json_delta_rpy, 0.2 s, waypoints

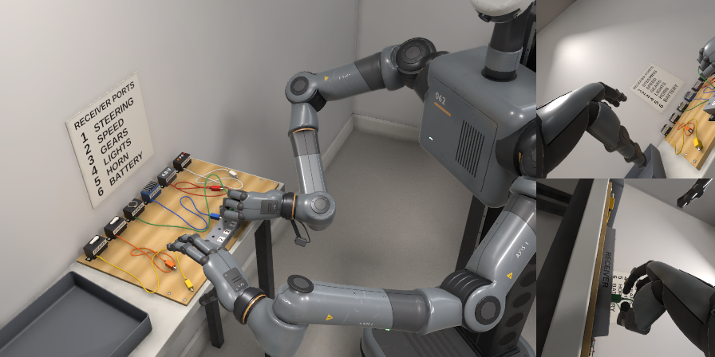R 596 -199 56, 45 -86 -23, 84 32 43, 5, tips 17 31 108, 25 61 109, 6 44 75, -13 40 67. L 741 67 151, 54 -68 -50, -3 58 -82, 96, tips 17 13 122, 29 -106 123, 6 -107 125, -18 -107 121. Camera 842 789 929, -26 -74 -62, -93 37 -5

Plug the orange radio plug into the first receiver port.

{"right": {"position": {"x": -2.4, "y": 5.0, "z": 3.8}, "rotation": {"roll": 0.1, "pitch": -0.1, "yaw": 0.0}, "grip": 0.05, "thumb": {"thumb_x": 0.2, "thumb_y": 0.1, "thumb_z": 0.1}, "index": {"index_x": 0.2, "index_y": -0.3, "index_z": 0.1}, "middle": {"middle_x": 0.0, "middle_y": 0.0, "middle_z": -0.5}, "ring": {"ring_x": -0.4, "ring_y": 0.0, "ring_z": 0.1}}, "left": {"position": {"x": 0.0, "y": -0.3, "z": 0.0}}}
